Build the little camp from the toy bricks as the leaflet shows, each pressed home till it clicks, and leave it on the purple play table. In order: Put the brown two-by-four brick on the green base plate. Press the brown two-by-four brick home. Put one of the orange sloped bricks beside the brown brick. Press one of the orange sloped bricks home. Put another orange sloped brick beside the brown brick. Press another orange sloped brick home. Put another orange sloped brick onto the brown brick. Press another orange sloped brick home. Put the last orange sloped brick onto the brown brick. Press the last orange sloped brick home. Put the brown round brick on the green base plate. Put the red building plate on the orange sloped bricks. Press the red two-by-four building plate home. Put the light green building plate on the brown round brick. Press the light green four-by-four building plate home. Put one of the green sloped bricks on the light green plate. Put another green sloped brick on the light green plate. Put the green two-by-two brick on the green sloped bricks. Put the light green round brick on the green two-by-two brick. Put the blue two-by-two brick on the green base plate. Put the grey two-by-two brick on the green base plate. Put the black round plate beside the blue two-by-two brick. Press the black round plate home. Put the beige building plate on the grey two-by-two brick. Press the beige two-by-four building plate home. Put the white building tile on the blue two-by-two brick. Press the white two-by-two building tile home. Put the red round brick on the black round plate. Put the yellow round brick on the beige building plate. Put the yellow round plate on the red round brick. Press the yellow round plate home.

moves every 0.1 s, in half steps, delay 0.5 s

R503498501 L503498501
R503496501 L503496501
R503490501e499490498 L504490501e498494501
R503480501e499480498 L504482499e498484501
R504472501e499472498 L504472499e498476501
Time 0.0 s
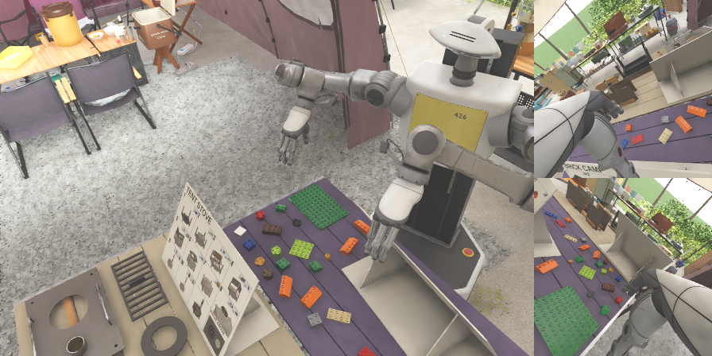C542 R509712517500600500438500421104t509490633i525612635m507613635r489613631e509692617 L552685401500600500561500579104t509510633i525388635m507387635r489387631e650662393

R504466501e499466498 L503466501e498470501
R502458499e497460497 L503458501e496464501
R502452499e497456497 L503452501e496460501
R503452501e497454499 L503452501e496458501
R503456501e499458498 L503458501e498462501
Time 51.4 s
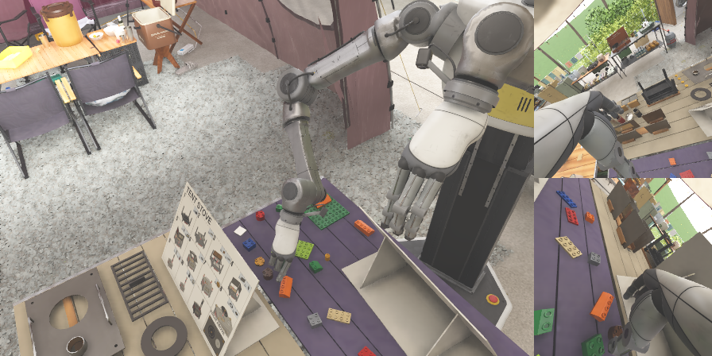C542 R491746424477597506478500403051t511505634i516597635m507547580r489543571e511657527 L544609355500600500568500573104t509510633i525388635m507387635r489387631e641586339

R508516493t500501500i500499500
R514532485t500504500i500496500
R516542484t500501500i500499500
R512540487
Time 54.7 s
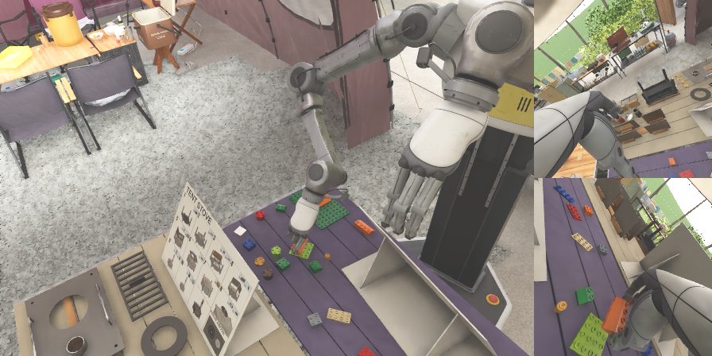C542 R506745449479597510454500411039t512513634i517587635m507548567r489547560e521661547 L545609356500600500568500573104t509510633i525388635m507387635r489387631e641586339

R536504610502530499500t502517498
R536508608502528499500t502517498
R534514598501526502500t502518498
R532520584501522502500t502518498e537486538
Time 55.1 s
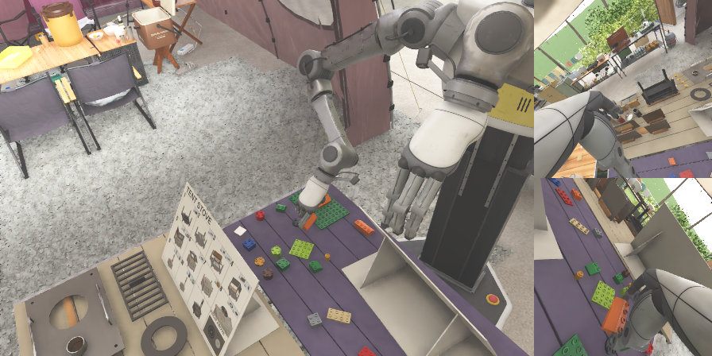C542 R514744472482597515437500422039t512513634i517587635m507548567r489547560e530658564 L544609356500600500568500573104t509510633i525388635m507387635r489387631e641586339

R520526557502514499500t502517498e522496520
R510528528502506499500e514510504
R505518507
hold
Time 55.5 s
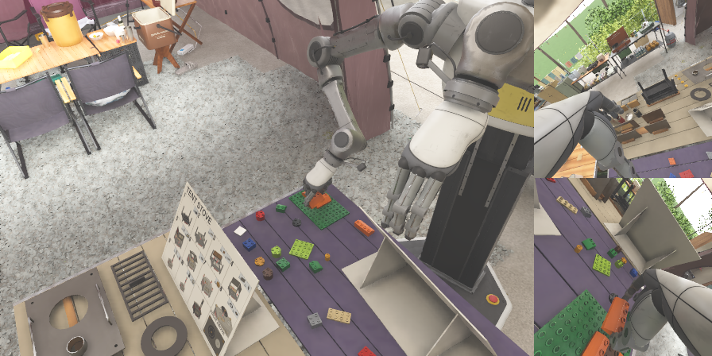C542 R522745495485597518422500437039t512513634i517587635m507548567r489547560e540653578 L545609356500600500568500573104t509510633i525388635m507387635r489387631e641586339

hold
hold
hold
R502502499501502504500
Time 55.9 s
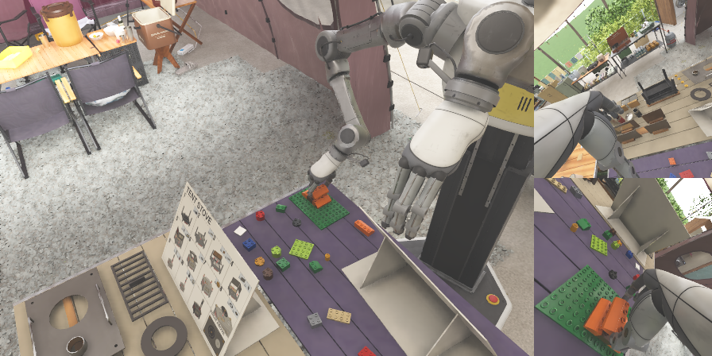C542 R526750507487597520416500446039t512513634i517587635m507548567r489547560e546652583 L545609356500600500568500573104t509510633i525388635m507387635r489387631e641586339

R502506499
R504508501503502503500
R503506503
R499504503
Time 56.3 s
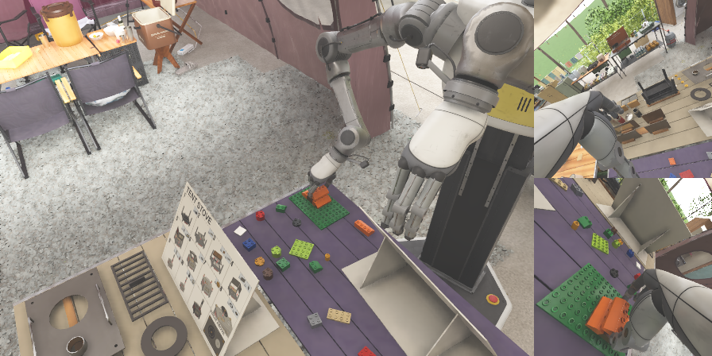C542 R526751507487597520416500446039t512513634i517587635m507548567r489547560e547652583 L544609356500600500568500573104t509510633i525388635m507387635r489387631e641586339

R496502501
R499500496
R502500493
R507500495
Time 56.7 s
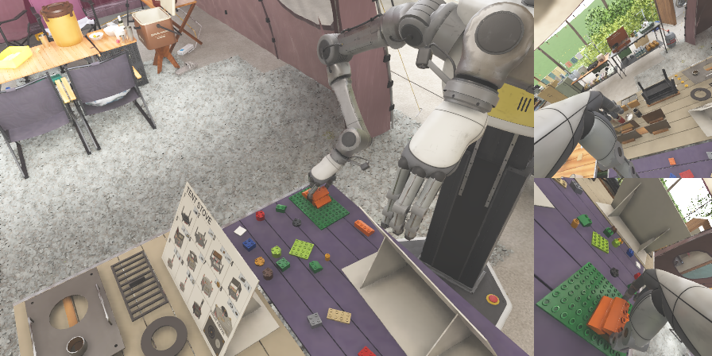C542 R526752507486597522415499447039t512513634i517587635m507548567r489547560e548654583 L544609356500600500568500573104t509510633i525388635m507387635r489387631e641586339

R509500501
R508500506
R503500508
R499500504
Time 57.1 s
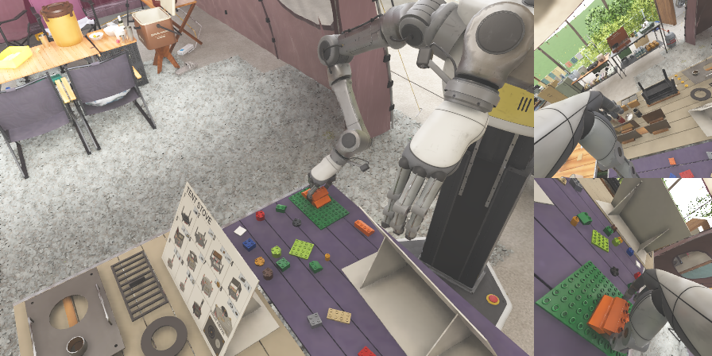C542 R526753507485596522415499447039t512512634i517586635m507548567r489547560e548655582 L545609356500600500568500573104t509510633i525388635m507387635r489387631e641586339

R498500501
R499500498
hold
hold
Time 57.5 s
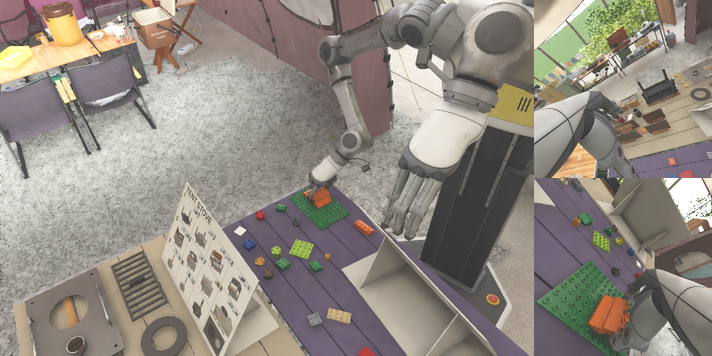C542 R527753507485596522415499447039t512512634i517586635m507548567r489547560e549656583 L544609355500600500568500573104t509510633i525388635m507387635r489387631e641586339

R502500499498498501500t502514499i500488498
R502498499t501505500i500496500
Rt500499500i501500500
R502496499i501500500
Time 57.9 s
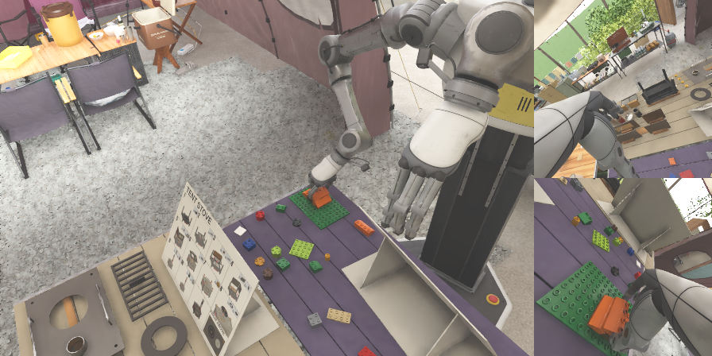C542 R526753508486596522415499447039t512512634i517586635m507548567r489547560e548655583 L545609356500600500568500573104t509510633i525388635m507387635r489387631e640586339

R502478499t500499500i500501500
R502462499499500498500e482474504
R492466496494500496500t500498500i500503500
R482484489486500490500i500505500m500499506r500498505
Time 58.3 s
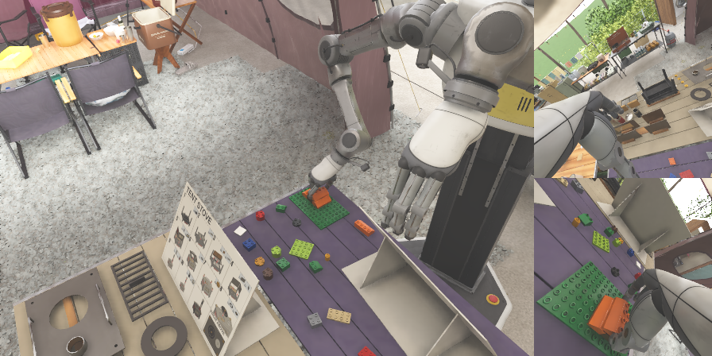C542 R526753507485597521415499447040t512512634i516587635m507548567r489547560e548655583 L544609356500600500568500573104t509510633i525388635m507387635r489387631e640586339

R474496486480500486500t500499500
R471498483478500484500m500500507r500499506
R471498485478500486500m500500506r500499506
R476500487481500488500m500500506r500499505
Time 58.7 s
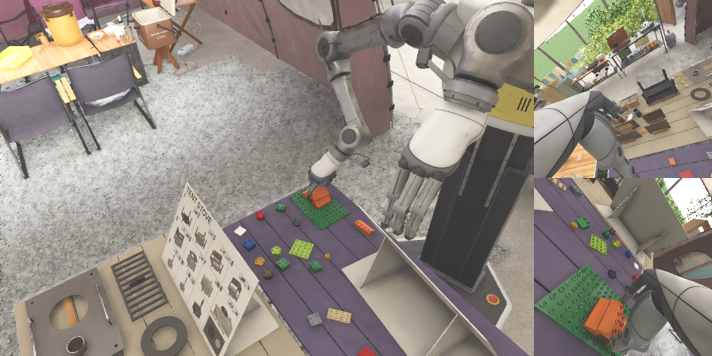C542 R526748507486597521415499447042t512510634i517588635m507548567r489547560e547652584 L545609356500600500568500573104t509510633i525388635m507387635r489387631e641586339

R487506492
R497512497
R502514499498500501500r500500501
R503518501
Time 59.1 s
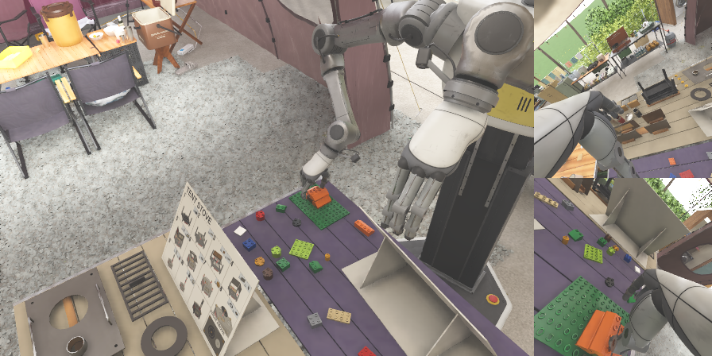C542 R521747504495599509415500447045t512509634i517593635m507547574r489545566e543646585 L544609356500600500568500573104t509510633i525388635m507387635r489387631e641586339

R504524501
R504528501t500503501e508524493
R505534502t500503501
R506538504t501504501
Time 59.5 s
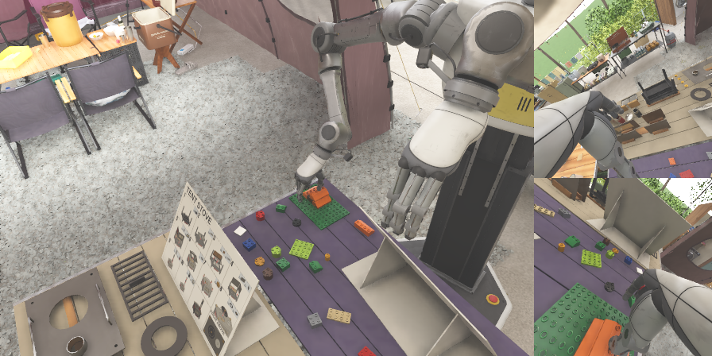C542 R518749502500600501415501447046t512508634i517593635m507547580r489544571e543645585 L545609356500600500568500573104t509510633i525388635m507387635r489387631e641586339

R506538504t501505502
Rt501505502
R506536504t501506502
hold
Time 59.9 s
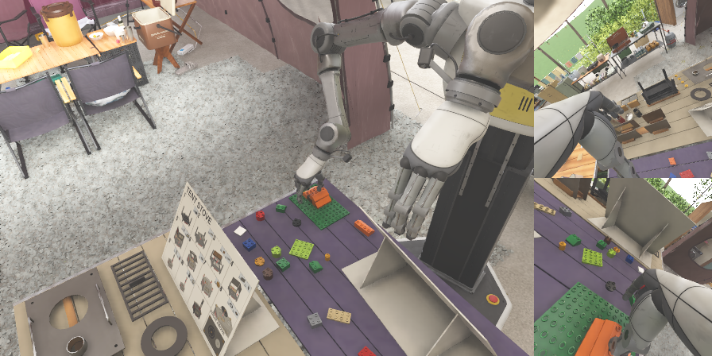C542 R518750501502600502416503446048t511506633i517593635m507547580r489544571e542645584 L545609355500600500568500573104t509510633i525388635m507387635r489387631e640586339

R506534504
R506524504t501506502
R506514504
R503502503t501505501
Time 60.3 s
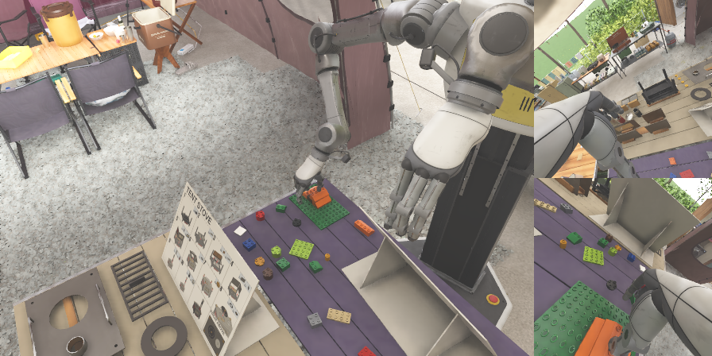C542 R518750501504600504416506446048t511506633i517593635m507547580r489544571e539644582 L545609355500600500568500573104t509510633i525388635m507387635r489387631e640586339

R504490501
R506474500493504509500
R516460499494508506500t500499500
R544466498494518502500t500496499e520500514
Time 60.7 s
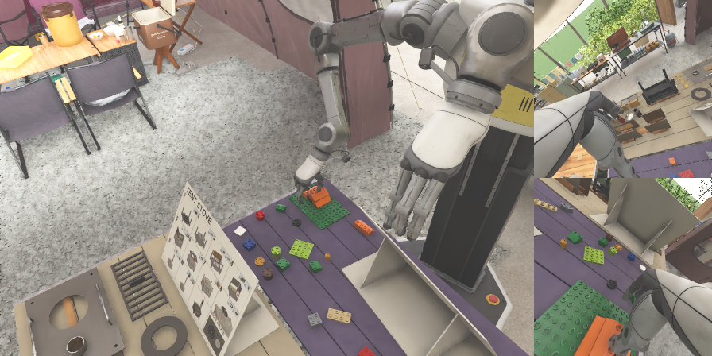C542 R518750501505600504416506446045t512509634i517593635m507547580r489544571e539644582 L545609355500600500568500573104t509510633i525388635m507387635r489387631e640586339

R568484495492528496500t499493499i500503500
R582500493490534497500t499494499
R587510493489536498500
R586514491489538498500i500501500e586572504
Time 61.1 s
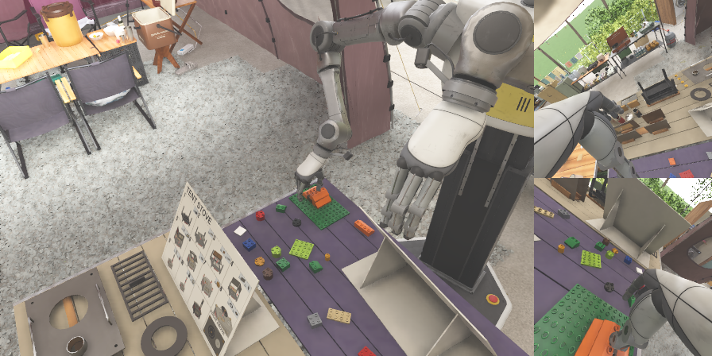C542 R518746502501600500415501448041t512513635i517593635m507547580r489544571e542644585 L544609356500600500568500573104t509510633i525388635m507387635r489387631e640586339

R585516489490538497500e588570497
R586516485490536497500e595570488
R584516481489536500500e602568483
R580514474490538501500e603568473
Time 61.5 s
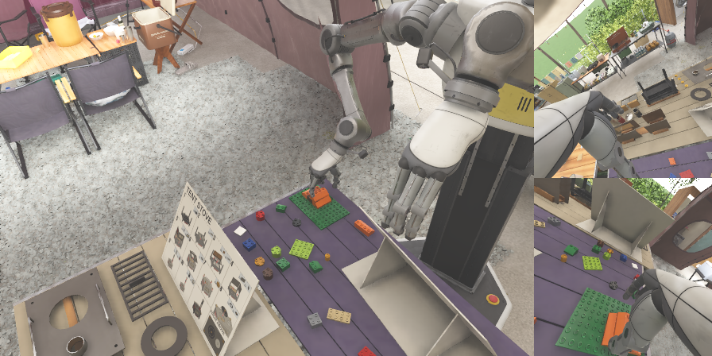C542 R532744500502600494406500467049t511506634i517596635m507547580r489544571e550648588 L545609355500600500568500573104t509510633i525388635m507387635r489387631e641586339

R575512467492538501500e601568461
R561506457494536500500e592566449
R545502453494538502500e584564437
R528496452496538501500
